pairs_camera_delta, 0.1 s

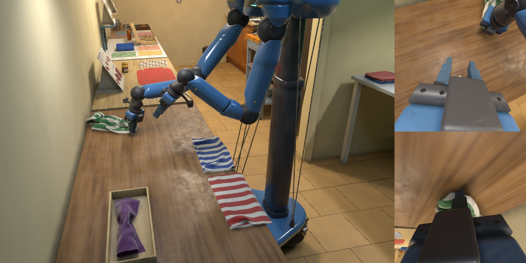R -343 -8 1734, -24 80 55, -55 36 -76, 0. L -175 -85 1496, -57 64 52, 32 -41 86, 40. Base. Camera 1540, -2 -91 -42

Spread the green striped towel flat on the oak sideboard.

R: position x=+5 y=-16 z=-11 rotation rx=-0.5 ry=+0.4 rz=-0.9 grip=+40 | L: position x=+0 y=+0 z=+0 | base forward=+0 left=+0 turn_left=+0.0
